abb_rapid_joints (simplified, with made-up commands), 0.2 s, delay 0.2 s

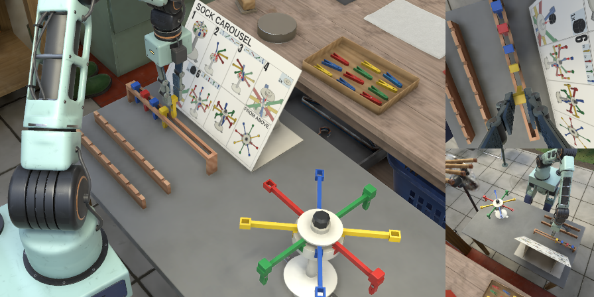R joints -52 43 -19 88 17 51 -67, 465 346 153, 0 0 -100, 100 7 0, 20. Torso joints 393. Base. Camera -121 -688 1152, 41 57 -71, 82 -58 0
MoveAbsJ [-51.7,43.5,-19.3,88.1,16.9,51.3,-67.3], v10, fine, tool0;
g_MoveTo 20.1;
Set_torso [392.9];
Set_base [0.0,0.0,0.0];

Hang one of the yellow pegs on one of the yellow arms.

MoveAbsJ [-52.4,33.2,-23.9,90.6,15.2,59.8,-59.1], v300, fine, tool0;
g_MoveTo 0.0;
Set_base [0.1,0.2,0.0];
